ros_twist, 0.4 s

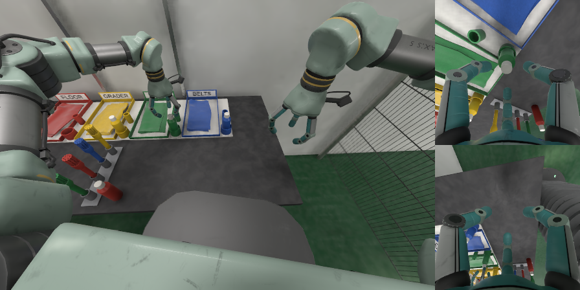R 435 -159 1059, 0 0 -100, -88 48 0, 62, tips 0 -39 146, 33 20 146, -34 19 146. L 573 297 972, 0 0 -100, -28 -96 0, 63, tips 0 39 147, 34 -20 146, -34 -20 147. Base. Head 8 52. Camera 101 11 1384, 61 9 -79, 14 -99 0

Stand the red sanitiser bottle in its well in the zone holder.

right_twist: {linear: {x: 0.000, y: 0.000, z: 0.000}, angular: {x: 0.00, y: 0.00, z: 0.00}}
right_gripper: {position: 0.062}
right_thumb: {thumb_x: 0.000, thumb_y: 0.000, thumb_z: 0.000}
right_index: {index_x: 0.000, index_y: 0.000, index_z: 0.000}
right_middle: {middle_x: 0.000, middle_y: 0.000, middle_z: 0.000}
left_twist: {linear: {x: -0.037, y: 0.003, z: 0.020}, angular: {x: 0.00, y: 0.00, z: 0.09}}
left_gripper: {position: 0.063}
left_thumb: {thumb_x: 0.000, thumb_y: 0.000, thumb_z: 0.000}
left_index: {index_x: 0.000, index_y: 0.000, index_z: 0.000}
left_middle: {middle_x: 0.000, middle_y: 0.000, middle_z: 0.000}
cmd_vel: {linear: {x: 0.000, y: 0.000}, angular: {z: 0.000}}
head: {pan: 0.00, tilt: 0.00}
